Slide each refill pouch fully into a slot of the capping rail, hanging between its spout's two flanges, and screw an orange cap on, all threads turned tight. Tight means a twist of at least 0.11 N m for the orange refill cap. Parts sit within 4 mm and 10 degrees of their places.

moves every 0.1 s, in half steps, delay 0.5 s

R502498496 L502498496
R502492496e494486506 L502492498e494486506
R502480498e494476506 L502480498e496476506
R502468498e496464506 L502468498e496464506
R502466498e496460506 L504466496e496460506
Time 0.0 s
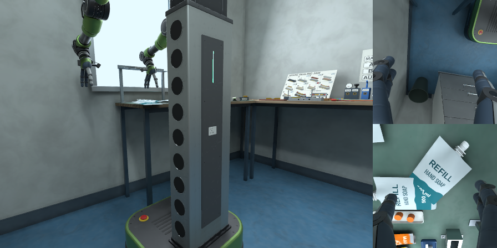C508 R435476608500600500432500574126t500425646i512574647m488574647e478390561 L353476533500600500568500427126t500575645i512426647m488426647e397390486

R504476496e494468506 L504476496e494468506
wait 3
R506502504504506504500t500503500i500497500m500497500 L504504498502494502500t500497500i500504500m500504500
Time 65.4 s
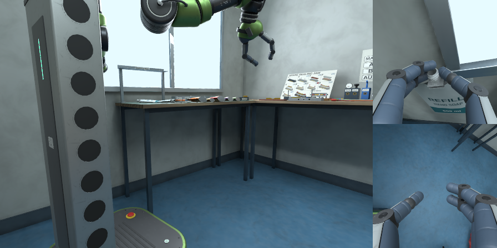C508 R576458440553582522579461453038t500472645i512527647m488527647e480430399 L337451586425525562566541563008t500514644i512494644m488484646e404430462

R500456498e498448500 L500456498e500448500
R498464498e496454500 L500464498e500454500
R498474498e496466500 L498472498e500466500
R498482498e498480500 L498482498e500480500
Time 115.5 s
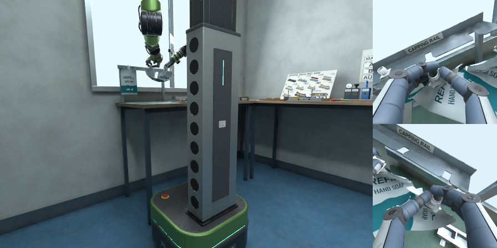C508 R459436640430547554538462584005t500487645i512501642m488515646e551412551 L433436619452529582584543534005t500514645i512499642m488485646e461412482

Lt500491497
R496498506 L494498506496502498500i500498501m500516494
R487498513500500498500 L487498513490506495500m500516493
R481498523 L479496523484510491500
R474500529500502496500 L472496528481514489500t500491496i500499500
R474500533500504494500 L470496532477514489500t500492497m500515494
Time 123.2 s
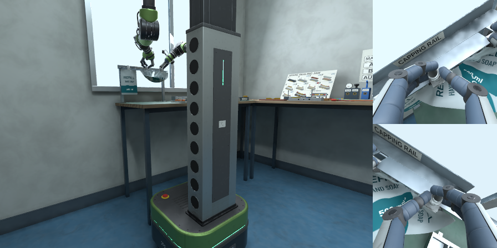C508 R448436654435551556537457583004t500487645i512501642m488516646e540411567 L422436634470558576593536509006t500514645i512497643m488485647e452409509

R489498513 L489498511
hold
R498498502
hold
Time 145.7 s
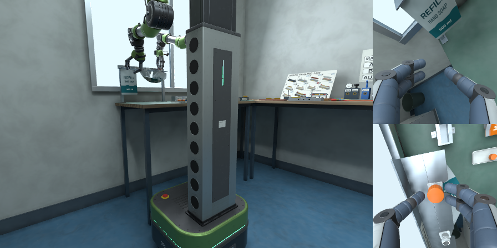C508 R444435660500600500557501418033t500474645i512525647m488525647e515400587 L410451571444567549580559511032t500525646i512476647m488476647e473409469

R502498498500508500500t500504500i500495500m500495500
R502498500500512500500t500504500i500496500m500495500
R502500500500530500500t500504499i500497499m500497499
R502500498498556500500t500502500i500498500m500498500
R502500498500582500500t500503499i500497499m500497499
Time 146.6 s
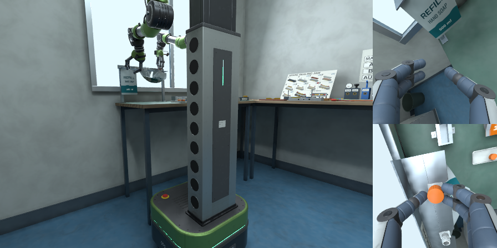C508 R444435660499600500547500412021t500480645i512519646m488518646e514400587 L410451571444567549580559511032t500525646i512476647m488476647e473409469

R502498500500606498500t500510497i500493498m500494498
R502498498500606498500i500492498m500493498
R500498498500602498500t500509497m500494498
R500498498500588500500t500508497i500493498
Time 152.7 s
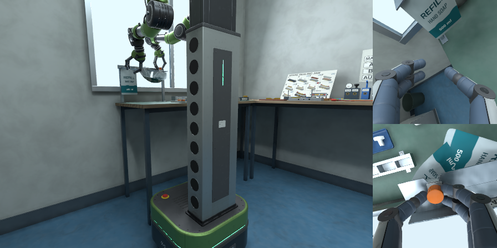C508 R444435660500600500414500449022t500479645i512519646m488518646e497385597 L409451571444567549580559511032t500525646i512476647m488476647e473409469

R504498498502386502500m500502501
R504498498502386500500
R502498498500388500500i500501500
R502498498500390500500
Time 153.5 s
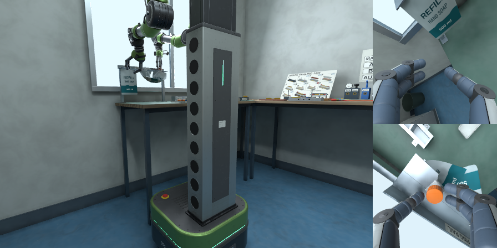C508 R444435660500600500509500400034t500474645i512524646m488525647e510398588 L410451571444567549580559511032t500525646i512476647m488476647e473409469

hold
hold
hold
R502500498500504500500t500504500i500496500m500494499
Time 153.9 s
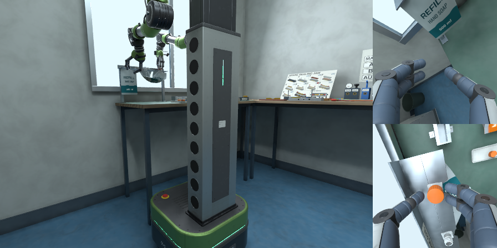C508 R444435660500600500556500417034t500474645i512525646m488525647e515400587 L410451571444567549580559511032t500525646i512476647m488476647e473409469

R502500498500508500500
R502498498500508500500t500504500i500496500
R502498498500512500500t500504500i500496500m500496500
R502498500500532500500t500502500i500499500m500500501
R502500498500558500500t500504499i500497500m500497500
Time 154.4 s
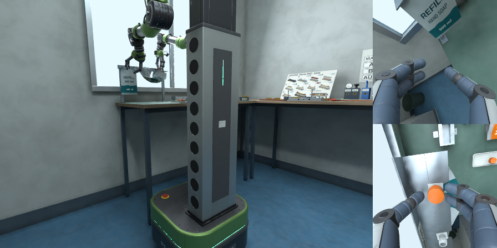C508 R444435660499600500558500418033t500474645i512524646m488524647e515400587 L409451571444567549580559511032t500525646i512476647m488476647e473409469

R502498498500582500500t500502500m500499500
R500498498500596500500t500505498i500497499m500496498
R500498500500602500500t500511496i500492497m500492497
R500498500500604500500t500515494i500490496m500489496
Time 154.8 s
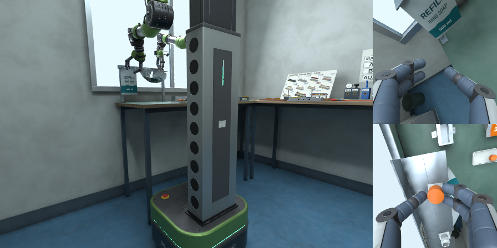C508 R444435660499600500551500414023t500479645i512520646m488519646e515400587 L410451571444567549580559511032t500525646i512476647m488476647e473409469

R502498498500606498500t500513495
R502498498500606498500i500490497
R502498498500606498500
R500498498500602500500t500512496m500492498
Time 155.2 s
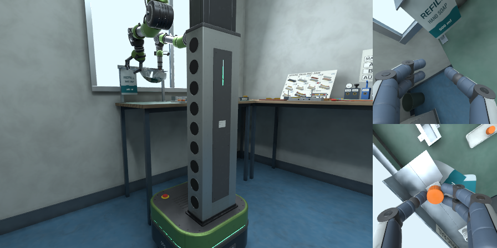C508 R444436660499600500501500400019t500481644i512518646m488517646e510398588 L409451571444567549580559511032t500525646i512476647m488476647e473409469

R500496498500588500500
R502496498500568500500t500511496
R502498498500540500500i500491497
R500498500500520500500t500510496i500492497m500493497
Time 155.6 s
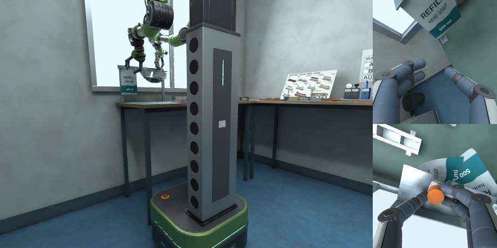C508 R445436660500600499442499419017t500482644i512518646m488516645e502391592 L409451571444567549580559511032t500525646i512476647m488476647e473409469

R500498498t500510497i500492498m500494498
Rt500509497
hold
R500498498500498500500t500507497i500495498m500496498
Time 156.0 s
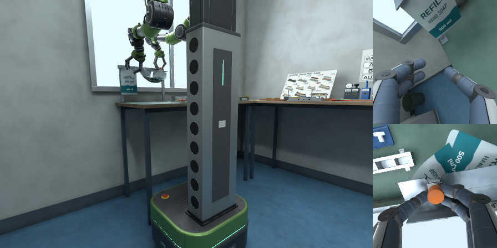C508 R445436660499600500413500451017t500482644i512518646m488515646e497385597 L409451571444567549580559511032t500525646i512476647m488476647e473409469

R500498498500494500500t500503499i500498499m500498499
R500498498500490500500t500499500i500501500m500501500
R502498498500480500500t500498500i500502500m500502500
R502498498500466500500t500497500i500504500m500504500
R502500498502438500500t500497500i500505500m500505500
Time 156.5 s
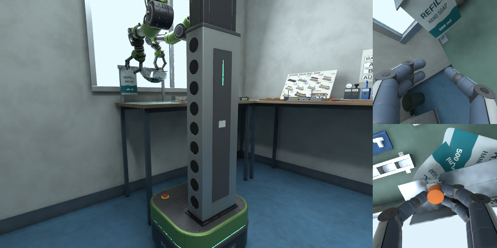C508 R445436660500600500411500454018t500482644i512517646m488515646e496385597 L410451571444567549580559511032t500525646i512476647m488476647e473409469

R502500498502412500500t500497500
R502498498502394500500i500502500
R504498498500388500500i500501500m500504500
R504498498500388500500t500499501i500501501m500503501
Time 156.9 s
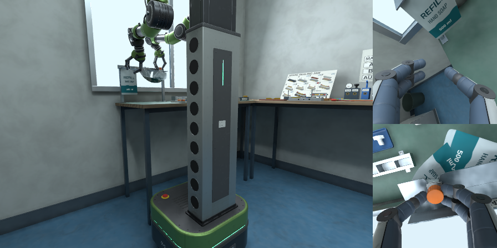C508 R444435660500600500415500447022t500479645i512519646m488517646e497386596 L409451571444567549580559511032t500525646i512476647m488476647e473409469

R504500498500388502500t500498501m500503501
R502498498502386502500i500501501
R502498500502388502500i500501500
R502498500502402500500
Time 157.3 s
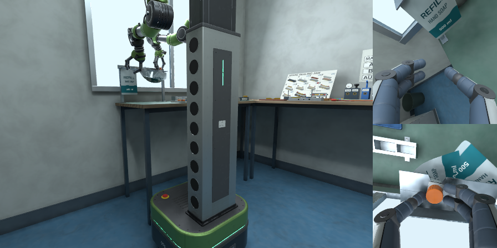C508 R444435660500600500452500412029t500476645i512523646m488521646e504393591 L409451571444567549580559511032t500525646i512476647m488476647e473409469

R502498500502420500500
R502498498500450502500
R502498498500476502500
hold
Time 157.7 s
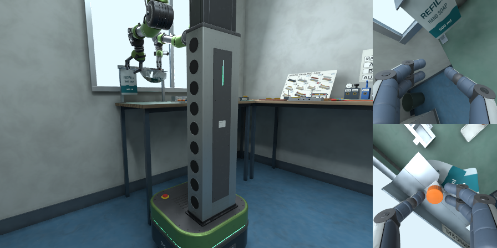C508 R444436660500600499517500401033t500474646i512524647m488524647e512399587 L409451571444567549580559511032t500525646i512476647m488476647e473409469

hold
hold
hold
R502500498500504500500t500505500i500495500m500495500
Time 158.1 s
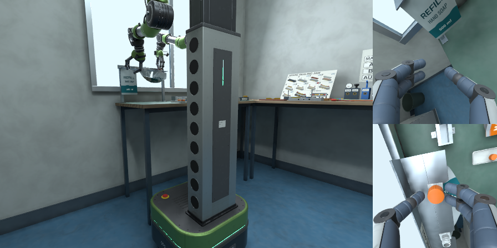C508 R444435660500600500557500418033t500474646i512525647m488524647e515400587 L410451571444567549580559511032t500525646i512476647m488476647e473409469

R502500500500508500500
R502500500500508500500t500505500i500495500m500495500
R500498500500512500500t500501500i500499500m500499500
R502498498500532500500t500505498i500496499m500496499
R502498498500556500500t500502500i500497500m500498500
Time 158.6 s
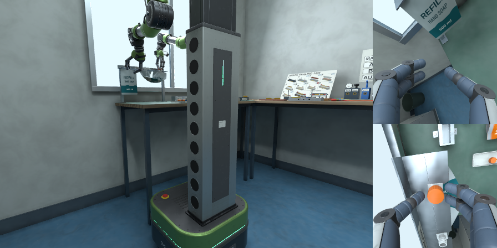C508 R444435660499600500558500418032t500475646i512524647m488524647e515400587 L409451571444567549580559511032t500525646i512476647m488476647e473409469

R502498498500582500500t500505499i500496499m500496499
R500498498500596500500t500509497i500494498m500493498
R500498498500604498500t500511496i500493498m500491497
R500498498500606498500t500509497i500494498m500494498
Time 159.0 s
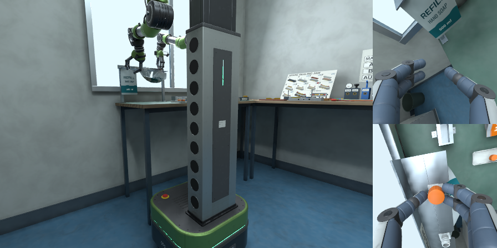C508 R444436660499600500551500414023t500480645i512520647m488519647e515400587 L410451571444567549580559511032t500525646i512476647m488476647e473409469

R502498498500606498500t500509497i500493498m500493498
R502498498502606500500t500508497i500494498m500494498
R500498498500606500500t500507498
R500498498500602500500i500495499m500495499
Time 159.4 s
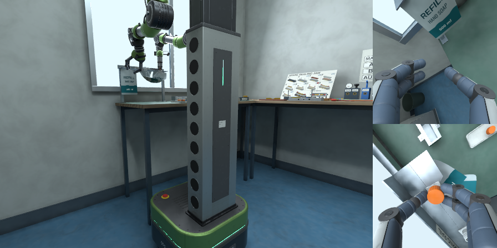C508 R444436660499600499501499400018t500482645i512518646m488517646e510398588 L410451571444567549580559511032t500525646i512476647m488476647e473409469

R500496500500588500500
R502496500500568498500t500507498i500496499m500496499
R500498498500540500500t500506498
R500498498500520500500t500505499i500497499m500497499
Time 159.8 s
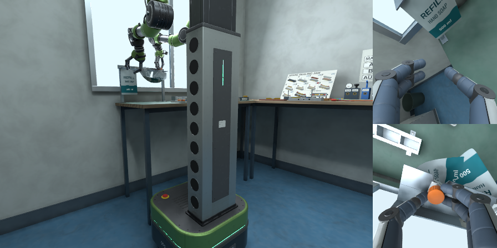C508 R445436660499600500442500419018t500482645i512518646m488517646e502391592 L410451571444567549580559511032t500525646i512476647m488476647e473409469

Rt500504499m500498499
Ri500498499
Rt500504499
R500498500498498500500t500503499i500499500m500499500
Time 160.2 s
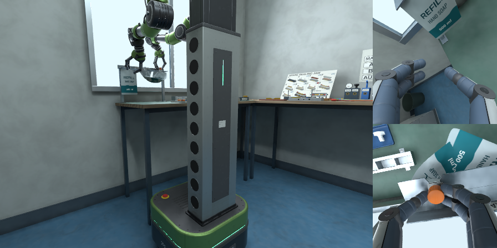C508 R445436660500600500413500451018t500482645i512518646m488517647e497385597 L409451571444567549580559511032t500525646i512476647m488476647e473409469

R500498498498494500500t500501500
R500498498500490500500t500499500i500501500m500501500
R502498498500480500500t500498500i500502500m500502500
R502498498500464500500t500497500i500503500m500504500
R502498498500434502500t500496500i500505500m500505500
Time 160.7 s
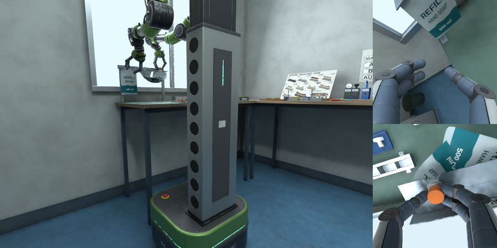C508 R445436660500600500411500454019t500481645i512518646m488517646e496385597 L410451571444567549580559511032t500525646i512476647m488476647e473409469

R502500498500404502500t500495500m500506500
R502500498502384502500i500504500
R504498498502376500500i500502500
R504498498502376500500
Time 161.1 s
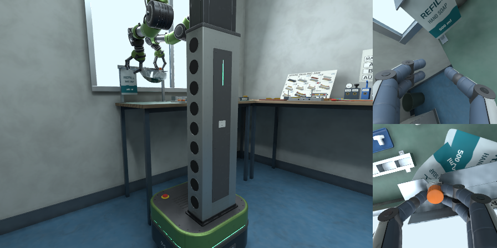C508 R444436660500600500415500447023t500479646i512520646m488518647e497386596 L409451571444567549580559511032t500525646i512476647m488476647e473409469

R504498498502378500500
R502500498502392500500
R502500500502412502500
R502498500502444502500
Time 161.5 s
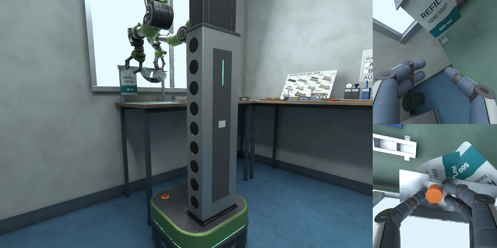C508 R444436660499600499456499410033t500474646i512524646m488524647e505394590 L409451571444567549580559511032t500525646i512476647m488476647e473409469

hold
R502498498500492500500
hold
hold
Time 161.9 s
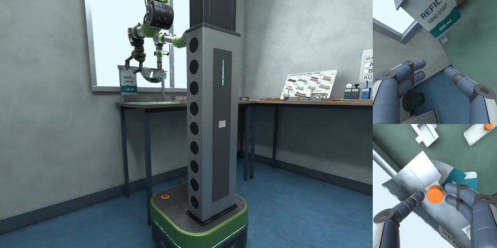C508 R444436660500600500523500403034t500474646i512525646m488525647e513399587 L410451571444567549580559511032t500525646i512476647m488476647e473409469

R502498498500506500500t500505500i500496500m500496500
R502498498500508500500i500495500m500495500
R502498498500510500500t500506500m500495500
R502500498500512500500t500506500i500495500m500495500
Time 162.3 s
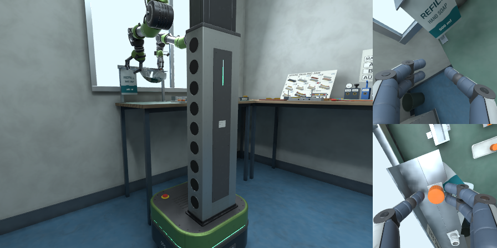C508 R444436660499600500540501409034t500474646i512525646m488525647e514400587 L410451571444567549580559511032t500525646i512476647m488476647e473409469

R502500498500532500500t500505500i500495500m500495500
R500500498500556500500t500502500i500499500m500498500
R500498500500582500500t500508497i500495498m500495498
R500498500500596500500t500514494i500491497m500491496
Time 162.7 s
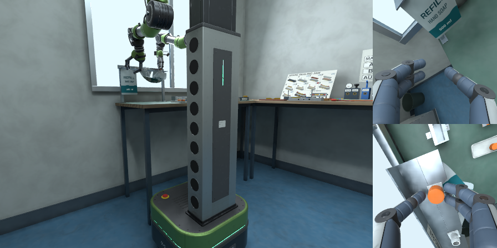C508 R444436660500600500538500407027t500478646i512521646m488521647e514400587 L409451571444567549580559511032t500525646i512476647m488476647e473409469

R502498500500602500500i500490496m500491496
R500498500500604500500t500514494i500489496m500490497
R500496500500606500500t500515494i500487496m500489497
R500496500500604498500t500516494
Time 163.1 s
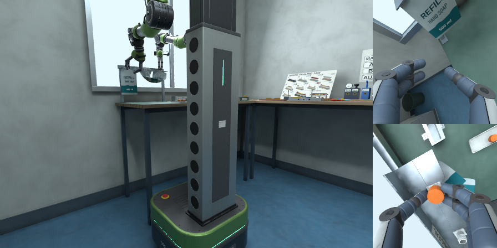C508 R444436660500600500517500401020t500481646i512519647m488518647e511398587 L410451571444567549580559511032t500525646i512476647m488476647e473409469

R500496500500588498500m500489496
R498496500500568498500t500515494
R498496500500542500500
hold
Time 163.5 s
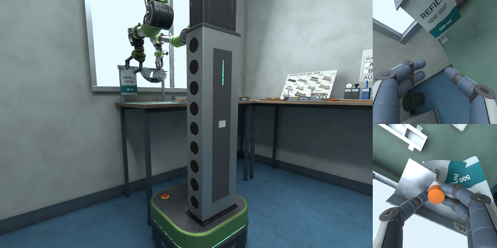C508 R445436660499600500458499409017t500483645i512518646m488516646e503393591 L410451571444567549580559511032t500525646i512476647m488476647e473409469

Rt500514495i500489496m500490497
hold
Rt500513495m500491497
R500498500500502500500i500488496
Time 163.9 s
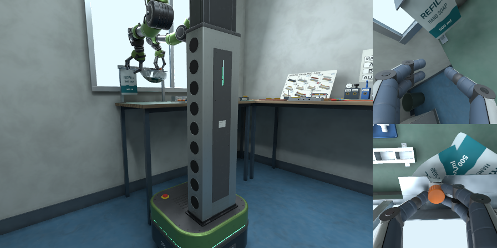C508 R445436660500600500420500440017t500483645i512518646m488516646e498386596 L410451571444567549580559511032t500525646i512476647m488476647e473409469

R500498498500512500500m500494498
R502498498500522500500t500512495m500496498
R500498498500520502500i500488496
Rt500512496
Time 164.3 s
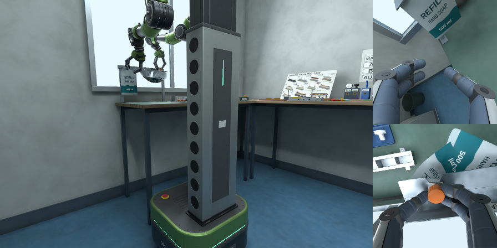C508 R444436660500600500417500444017t500483645i512519646m488515646e497386596 L410451571444567549580559511032t500525646i512476647m488476647e473409469

R500498498500504500500
Rt500513495i500487495m500495498
hold
Rt500510496i500490497m500497499
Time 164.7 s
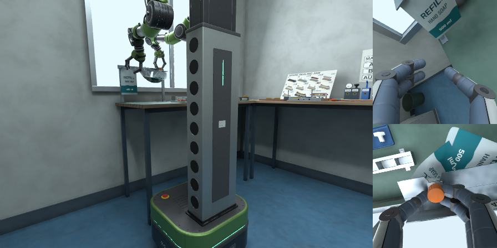C508 R444436660500600500413500451017t500483645i512519646m488514646e496384597 L410451571444567549580559511032t500525646i512476647m488476647e473409469

Rt500503499i500497499m500499500
Rt500499500i500501500m500501500
Rt500498500i500502500m500502500
Rt500497500i500503500m500504500
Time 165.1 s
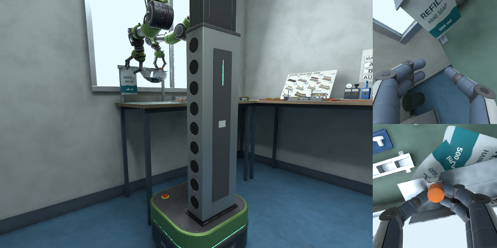C508 R444436661500600500412500453017t500483645i512519646m488514645e496384598 L410451571444567549580559511032t500525646i512476647m488476647e473409469

Rt500496500i500504500m500505500
Rt500494500i500506500m500508501
Ri500504500m500508501
Ri500502500
hold
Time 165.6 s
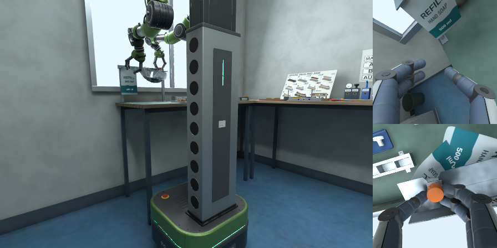C508 R444436661500600500412500453021t500480645i512520647m488515645e496384598 L409451571444567549580559511032t500525646i512476647m488476647e473409469

R502496498
R502492498
R502484498
R502474498
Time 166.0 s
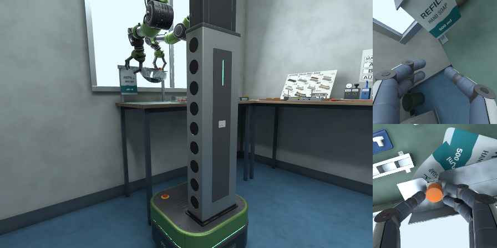C508 R444436660500600500412500453033t500474645i512526647m488523646e496384598 L409451571444567549580559511032t500525646i512476647m488476647e473409469

R502462498502500502500
R504454496506496504500
R506454492510488507500
R513464479516480507500
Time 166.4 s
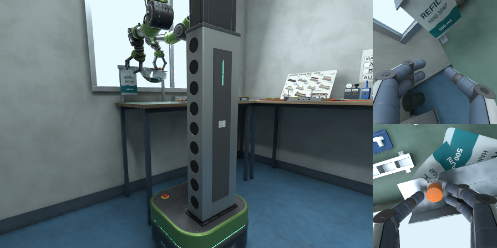C508 R444435660500600500412500453035t500473645i512526647m488525646e496384598 L409451571444567549580559511032t500525646i512476647m488476647e473409469

R520478463522472507500
R538504438522468505500
R551530423518466503500
R559556413510470501500
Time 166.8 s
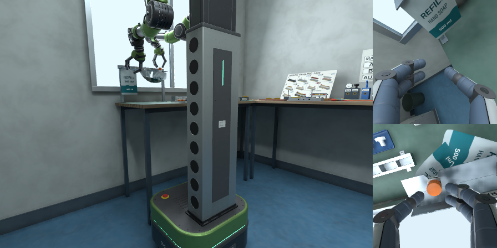C508 R444429660498600502412499452035t500473645i512526647m488525646e497386596 L409451571444567549580559511032t500525646i512476647m488476647e473409469

R563572417504474496500
R563582419500478494500
R560586423496480492500
R560588423494480492500
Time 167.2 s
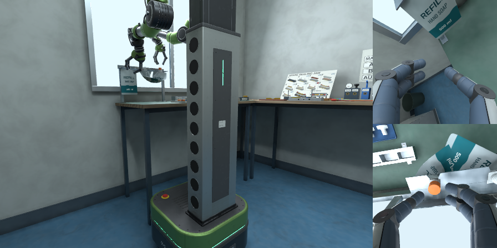C508 R448426654493599512421502439035t500473645i512526647m488525646e507397585 L409451571444567549580559511032t500525646i512476647m488476647e473409469

R560588425492482492500
R562586425492482492500
R562586425492482492500
R562586425492482492500
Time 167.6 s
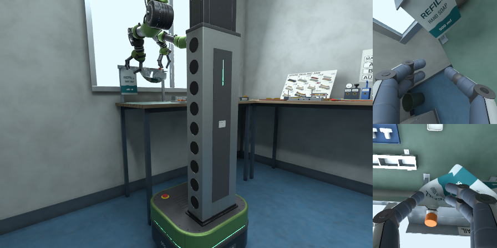C508 R458439639493599514432506427035t500473645i512526647m488525646e522407572 L410451571444567549580559511032t500525646i512476647m488476647e473409469

R562588427490480493500
R562588429490480493500
R562590429490480495500
R556590435492480498500
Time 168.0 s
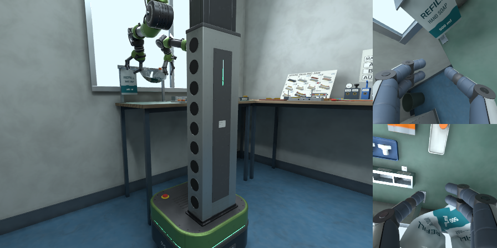C508 R468454627497599510440506420035t500473645i512526647m488525646e535411563 L409451571444567549580559511032t500525646i512476647m488476647e473409469

R549588443492480500500
R534580460494484502500
R521572475496488504500
R511558491
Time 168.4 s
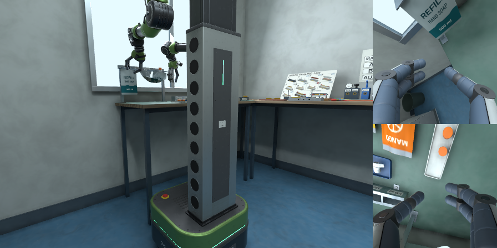C508 R479469614501600505451504413035t500473645i512526647m488525646e548412556 L410451571444567549580559511032t500525646i512476647m488476647e472409469

R504546496
R502526498
R500512498
hold
